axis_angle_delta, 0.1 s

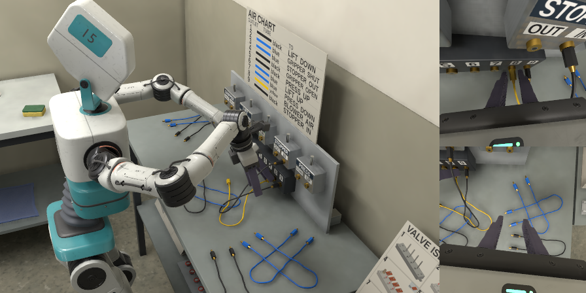R 480 -346 1080, 28 -4 -96, -13 -99 0, 46. L 654 -123 926, 50 -32 -80, 0 -93 37, 25. Base. Camera -124 -1472 2010, 34 78 -52, 92 -39 1

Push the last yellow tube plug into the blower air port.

right position: 0.5 2.7 0.0; rotation: -0.06 -0.15 0.99 3.0
left position: -0.2 0.2 0.4
